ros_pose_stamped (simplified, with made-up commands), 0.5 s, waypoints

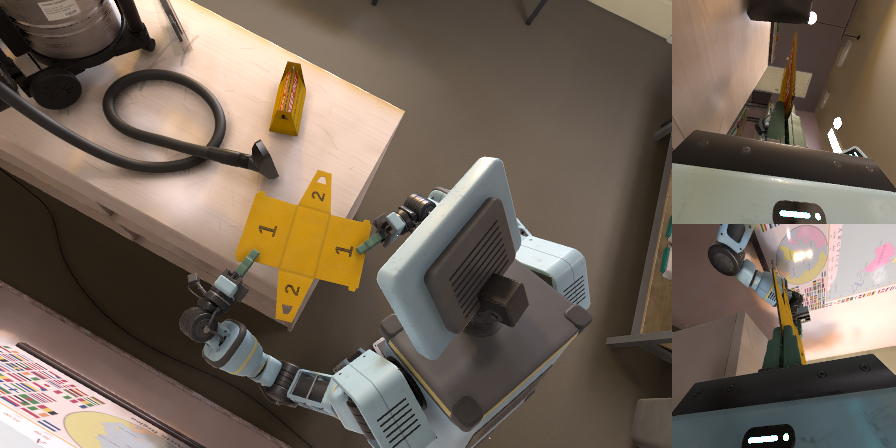R 365 47 127, -5 100 -5, 6 6 100, 2. L 499 292 127, 39 -92 -3, -5 -5 100, 2. Base. Camera 221 389 1129, 22 -30 -93, -55 -82 14
right_pose: {position: {x: 0.3647, y: 0.0468, z: 0.1267}, orientation: {x: -0.005, y: -0.726, z: -0.687, w: 0.035}}
right_gripper: {position: 0.0021}
left_pose: {position: {x: 0.4986, y: 0.2916, z: 0.1272}, orientation: {x: 0.707, y: 0.120, z: 0.159, w: 0.678}}
left_gripper: {position: 0.0021}
base: {forward: 0.0000, left: 0.0000, turn_left: 0.000}

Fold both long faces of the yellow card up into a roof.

right_pose: {position: {x: 0.3796, y: 0.0422, z: 0.1484}, orientation: {x: -0.125, y: -0.788, z: -0.595, w: 0.101}}
right_gripper: {position: 0.0000}
left_pose: {position: {x: 0.5199, y: 0.2685, z: 0.1331}, orientation: {x: 0.750, y: 0.006, z: 0.214, w: 0.626}}
left_gripper: {position: 0.0000}
base: {forward: 0.0001, left: 0.0000, turn_left: 0.000}
